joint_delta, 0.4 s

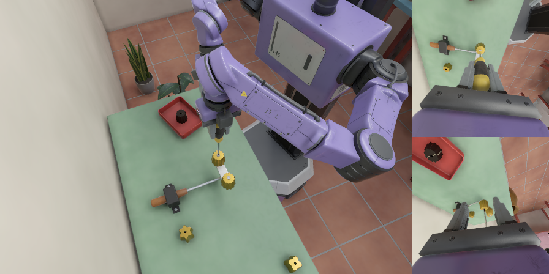R joints 141 42 59 126 -46 -60 30, 408 -44 206, 21 36 -91, -86 52 1, 56. L joints 100 29 106 90 -24 -144 -164, 494 95 258, -1 0 -100, -97 26 1, 28. Torso joints 676. Base. Camera 713 376 823, -27 -43 -86, -81 58 -3

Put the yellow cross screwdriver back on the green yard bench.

R500500500499501500499500 L485497516501504480445472 B500500500
